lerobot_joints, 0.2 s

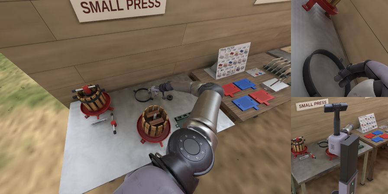R joints 83 81 60 76 -16 -24 -86, 474 -433 66, 16 6 -99, 90 40 17, 45, tips 12 10 104, 20 68 105, 5 68 105, -9 34 55. Torso joints 846. Base. Head -40 52. Camera 107 -51 712, 47 -39 -79, -64 -77 0
{"j1.pos": 82.5, "j2.pos": 81.5, "j3.pos": 59.5, "j4.pos": 76.4, "j5.pos": -15.6, "j6.pos": -24.4, "j7.pos": -86.4, "grip.pos": 56, "thumb_x.pos": 12.3, "thumb_y.pos": 10.2, "thumb_z.pos": 104.2, "index_x.pos": 19.6, "index_y.pos": 68.3, "index_z.pos": 105.3, "middle_x.pos": 5.0, "middle_y.pos": 68.3, "middle_z.pos": 105.1, "ring_x.pos": -8.8, "ring_y.pos": 33.9, "ring_z.pos": 55.0, "t1.pos": 846.4, "forward.pos": 0.0, "left.pos": 0.0, "turn_left.pos": 0.0, "pan.pos": -39.9, "tilt.pos": 52.1}

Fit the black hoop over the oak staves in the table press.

{"j1.pos": 82.4, "j2.pos": 81.4, "j3.pos": 59.6, "j4.pos": 76.3, "j5.pos": -15.3, "j6.pos": -24.5, "j7.pos": -86.5, "grip.pos": 56, "thumb_x.pos": 12.6, "thumb_y.pos": 10.5, "thumb_z.pos": 104.0, "index_x.pos": 19.5, "index_y.pos": 68.4, "index_z.pos": 105.3, "middle_x.pos": 4.9, "middle_y.pos": 68.4, "middle_z.pos": 105.1, "ring_x.pos": -8.8, "ring_y.pos": 33.9, "ring_z.pos": 55.1, "t1.pos": 846.4, "forward.pos": 0.0, "left.pos": 0.0, "turn_left.pos": 0.0, "pan.pos": -39.9, "tilt.pos": 52.1}
